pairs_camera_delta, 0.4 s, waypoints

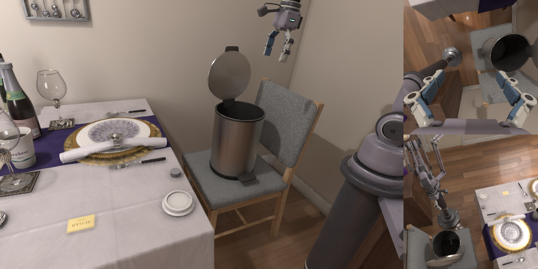R 245 -258 771, -18 87 45, -17 -48 86, 106. Camera 504, 6 -87 -49

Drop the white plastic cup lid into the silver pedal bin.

position x=-88 y=+110 z=-42 rotation rx=-1.7 ry=-14.8 rz=+2.7
